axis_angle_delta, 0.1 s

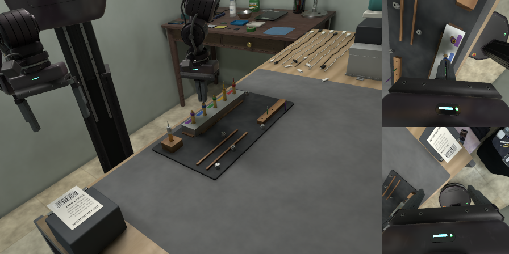R 460 -53 220, 16 7 -99, -16 -98 -10, 110. L 318 340 100, 0 0 -100, -70 -71 0, 2. Base. Camera 1133 91 539, -82 20 -54, 31 94 -13

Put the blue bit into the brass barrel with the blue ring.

right position: 0.0 0.0 0.0
left position: 0.0 0.0 0.0; gripper: 1.3
base: 0.0 0.0 0.0
